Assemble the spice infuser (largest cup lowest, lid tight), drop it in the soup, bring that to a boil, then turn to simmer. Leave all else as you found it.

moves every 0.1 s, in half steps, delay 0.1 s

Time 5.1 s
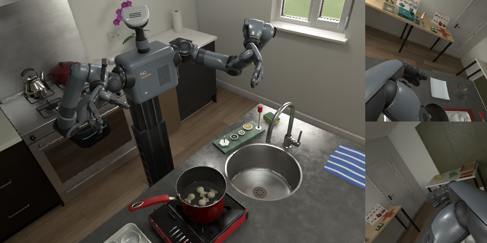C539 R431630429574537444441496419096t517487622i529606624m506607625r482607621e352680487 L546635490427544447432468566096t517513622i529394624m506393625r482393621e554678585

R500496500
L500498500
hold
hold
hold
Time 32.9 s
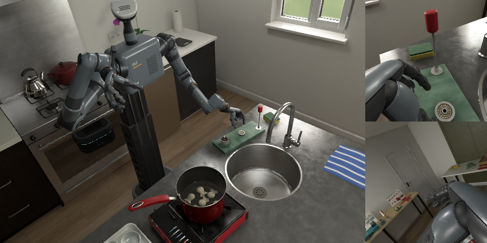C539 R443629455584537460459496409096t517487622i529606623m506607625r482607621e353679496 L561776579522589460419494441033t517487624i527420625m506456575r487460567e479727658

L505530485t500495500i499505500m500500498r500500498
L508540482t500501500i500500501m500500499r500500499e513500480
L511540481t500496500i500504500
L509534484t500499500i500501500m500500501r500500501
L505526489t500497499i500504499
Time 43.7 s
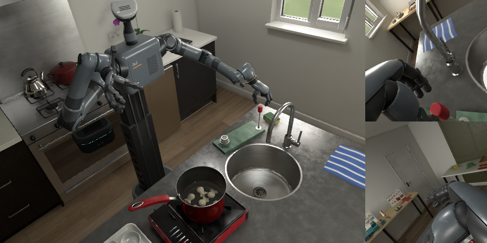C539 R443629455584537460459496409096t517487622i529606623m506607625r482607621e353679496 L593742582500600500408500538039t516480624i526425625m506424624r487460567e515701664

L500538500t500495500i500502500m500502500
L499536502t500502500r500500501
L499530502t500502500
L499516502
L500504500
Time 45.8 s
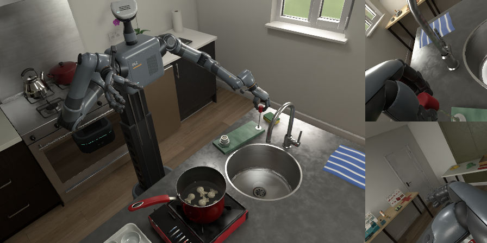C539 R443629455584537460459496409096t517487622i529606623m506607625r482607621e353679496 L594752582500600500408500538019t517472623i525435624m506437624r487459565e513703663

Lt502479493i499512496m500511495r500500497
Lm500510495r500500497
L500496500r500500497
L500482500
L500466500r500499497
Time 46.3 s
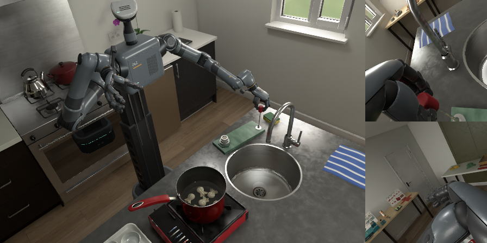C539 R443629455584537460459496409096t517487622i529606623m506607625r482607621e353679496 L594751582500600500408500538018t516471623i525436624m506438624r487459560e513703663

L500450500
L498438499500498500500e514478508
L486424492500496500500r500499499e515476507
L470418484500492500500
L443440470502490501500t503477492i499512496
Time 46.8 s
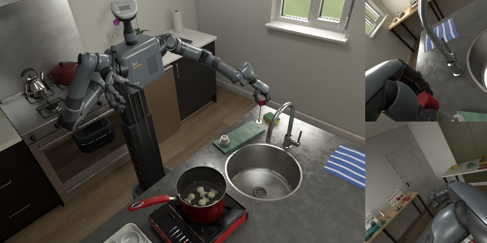C539 R443629456584537460459496409096t517487622i529606623m506607625r482607621e353679496 L593737582500600499407500537018t516471623i525436624m506438624r487458557e516699664

L420468458502488501500t503474491i499514496m500512495
L408488450500486500500t504471489i499515495m500513494
L406496450500486500500t504470488i499516494m500514493
L408498450500488500500
L410496451500488500500e495520463
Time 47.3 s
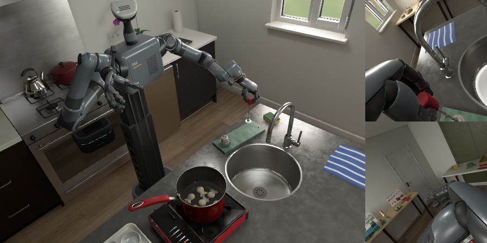C539 R443629455584537460459496409096t517487622i529606623m506607625r482607621e353679496 L569728570501600500403501525017t516471623i525436624m506438624r486458557e514704659

L409496453502488501500e495520456
L408496450501488503500e493522451
L408498450499488502500
L412498452500490500500
L429504462500492500500
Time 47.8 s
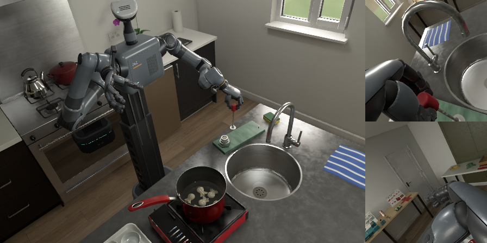C539 R443629455584537460459496409096t517487622i529606623m506607625r482607621e353679496 L547728558500600500401500514017t516471623i525436624m506438624r486458557e512709648

L451510476502494501500
L478510490
L495504498499500502500t503477492i499513496m500511495
Lt503480493i499512496m500510496
hold
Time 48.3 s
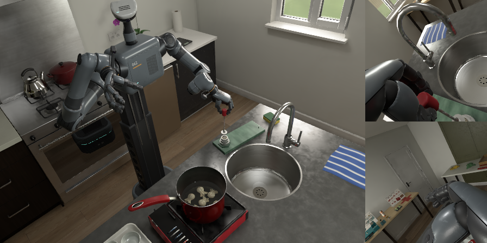C539 R443629455584537460459496409096t517487622i529606623m506607625r482607621e353679496 L536729552500600500400500510018t516471623i525436624m506438624r486458557e509712641

L500502500
L501510498
L502518496
L501520498
L500518500
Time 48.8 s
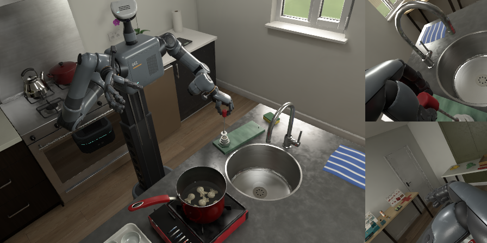C539 R442629455584537460459496409096t517487622i529606623m506607625r482607621e353679496 L536732552500600500401500510018t517471623i525436624m506438624r486458557e509713641

L500516500
L500514500
L499512502
L499510502
Lt503478493
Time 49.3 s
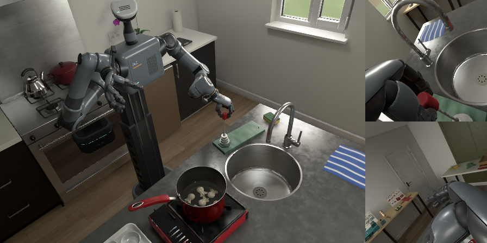C539 R443629455584537460459496409096t517487622i529606623m506607625r482607621e353679496 L536735552500600500401500510018t517471623i525436624m506438624r486458557e508713642

Lt503474491i499514495m500512495
Lt504471489i499516495m500513494
Lt504470488i499516494m500514493
hold
L500504500
L500496500
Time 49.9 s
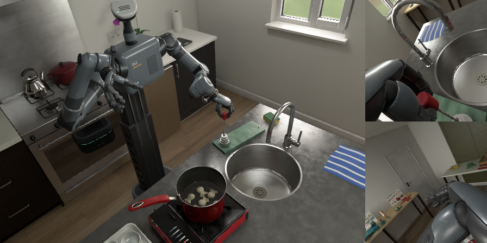C539 R442629456584537460459496409096t517487622i529606623m506607625r482607621e353679496 L536735552500600500401500510017t516471623i525436624m506438624r486458557e508713642

L502490501e507494499
L502488501t504472490i499515495m500513495e509492500
L501494503t503480493i499511496m500509496
L499500502
L499504502
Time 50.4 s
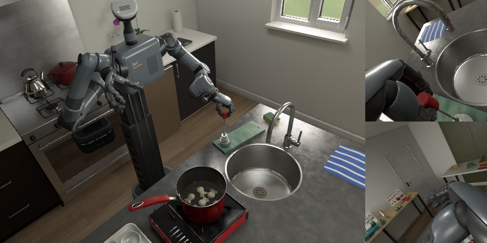C539 R443629455584537460459496409096t517487622i529606623m506607625r482607621e353679496 L536734552500600500400500510018t517471623i525436624m506438624r486458557e509712642

L499508502t502479494
L500510500
L500510500
L500508500
Lt503476491i499513496m500511495
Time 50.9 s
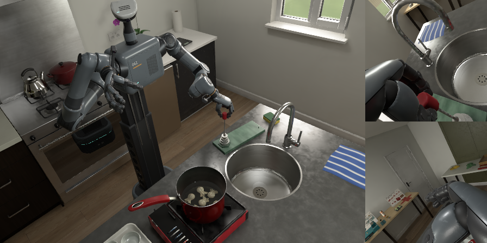C539 R442629455584537460459496409096t517487622i529606623m506607625r482607621e353679496 L536735552500600500400500510018t516471623i525436624m506438624r486458557e508713643

Lt503473490i499515496m500512495
Lt504470488i499516495m500514494
hold
L502500501
L503486503
L510472507t504473490m500513494
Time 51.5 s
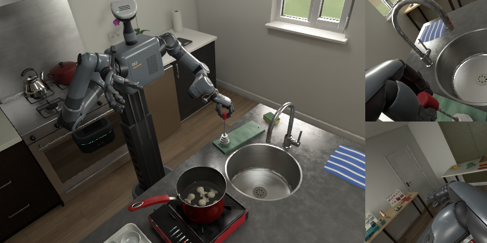C539 R442629455584537460459496409096t517487622i529606623m506607625r482607621e353679496 L536735552500600500400500510017t516471623i525436624m506438624r486458557e508713643

L519468511t503480493i499512496m500510496
L519476511
L510488507
Lm500509496
hold
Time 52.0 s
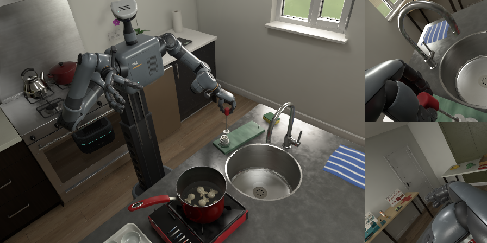C539 R443629456584537460459496409096t517487622i529606623m506607625r482607621e353679496 L540729554500600500401500510018t517471623i525436624m506438624r486458557e510711643

hold
L489506495
L482514492
L484518493
L489516495
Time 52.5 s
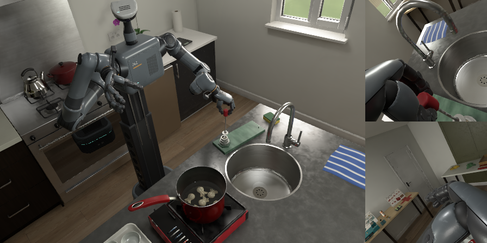C539 R443629455584537460459496409096t517487622i529606623m506607625r482607621e353679496 L537731553500600500400500510018t517471623i525436624m506438624r486458557e509712643

L495514498
L498512499
hold
hold
hold
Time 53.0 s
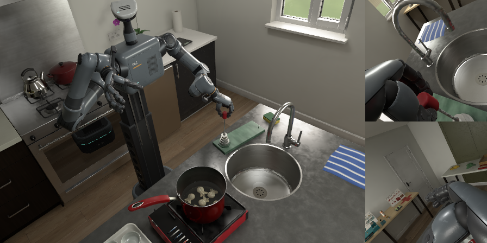C539 R443629455584537460459496409096t517487622i529606623m506607625r482607621e353679496 L536734553500600500401500510018t517471623i525436624m506438624r486458557e508713643

L498502499
L498504499
L500506500
L502506501
L500506500
L500504500
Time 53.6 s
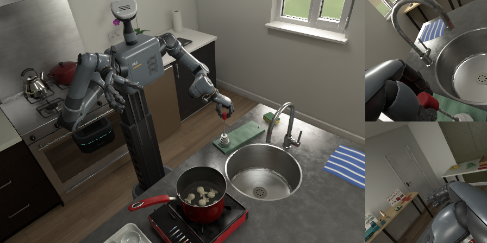C539 R443629455584537460459496409096t517487622i529606623m506607625r482607621e353679496 L536736552500600500401500510018t517471623i525436624m506438624r486458557e508713643

hold
hold
L499504502
L498506504499500497500
L499506502
L499504502500502500500
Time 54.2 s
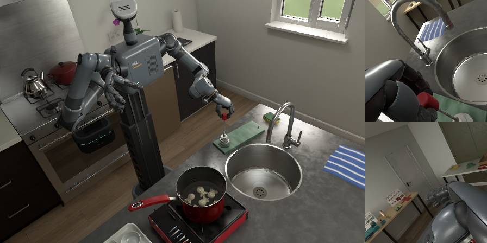C539 R443629455584537460459496409096t517487622i529606623m506607625r482607621e353679496 L536737553501600500401501510018t517471623i525436624m506438624r486458557e507714644

L497502501500518500500
L500502500500540500500e516480542
L500500500499570502500
L499500502499594502500t502478493i499513496m500510496
L500500504499606502500t502475491i499514495m500511495
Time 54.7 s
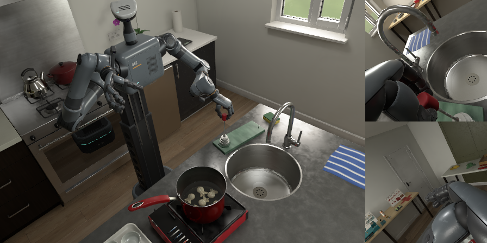C539 R442629455584537460459496409096t517487622i529606623m506607625r482607621e353679496 L536738552500600500412500547018t517471623i525436624m506438624r486458557e512707656

L498500504499608502500t503472489i499516494m500513494
L500500500499608502500t503470489i499517494m500514494
L500500500499608502500
L502502501499604502500i499516494
L504502502499602502500
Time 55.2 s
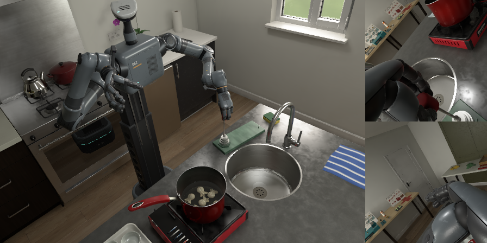C539 R442629456584537460459496409096t517487622i529606623m506607625r482607621e353679496 L535738553500600500482500598017t516471623i525436624m506439624r486458557e519692666

L503502503501604503500
L501502503501608503500
L500502500500608504500
L500502500501608503500
L500502500501608503500
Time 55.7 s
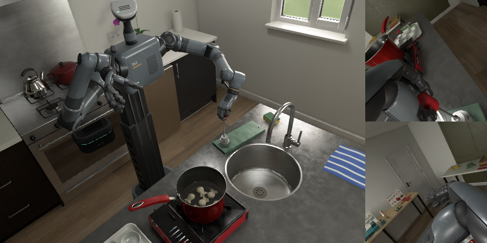C539 R442629456584537460459496409096t517487622i529606623m506607625r482607621e353679496 L536738553500600499578501563017t516471623i525436624m506439624r486458557e528685647

L500502500502608501500
L500502500502608501500
L500500500502606501500e501468404
L502500501503586499500e506450428
L504500502503560499500t504475492i499513496m500511495e504454451
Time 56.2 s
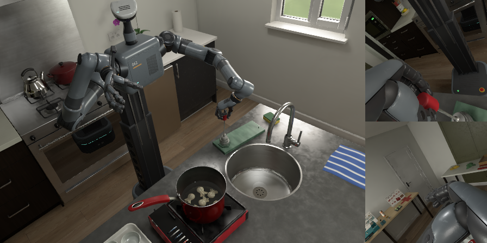C539 R442629455584537460459496409096t517487622i529606623m506607625r482607621e353679496 L536738553499600499598501479017t516471623i525436624m506438624r486458557e528682626

L501500503503532499500t501490498i500505499m500504499e503468473
Lt500501500i500499500m500499500
hold
L502502501500500500500t500501500i500499500m500498500
Lt500502500i500498500m500498500
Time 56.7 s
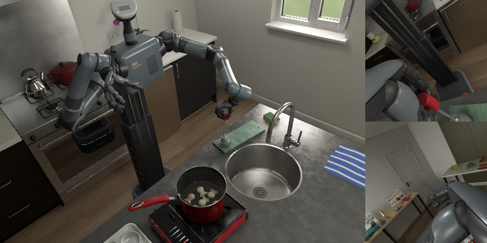C539 R442629456584537460459496409096t517487622i529606623m506607625r482607621e353679496 L536738553500600501588500452022t516474623i525434624m506437624r486458557e529675619

Lt500505500i500495500m500494500r500500501
Lt501507500i501491500m500490500r500501505
Lt501504500i501494500m500492500r500502506
Li500498500m500496500r500502507
L500498500500492500500r500501505
